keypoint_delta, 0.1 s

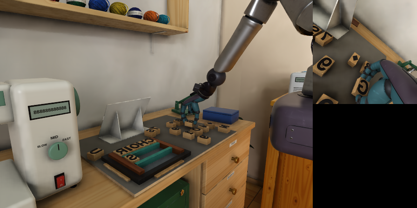R 154 258 859, 0 100 0, -71 0 71, 38, tips 15 20 124, 24 72 126, 6 73 126, -9 40 62, -21 40 55. Base. Camera 1062, 0 20 98, 100 1 0

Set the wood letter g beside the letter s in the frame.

R484476473489500511510500490t501512498i499492499m500495499r500500497l500500499 B500500500
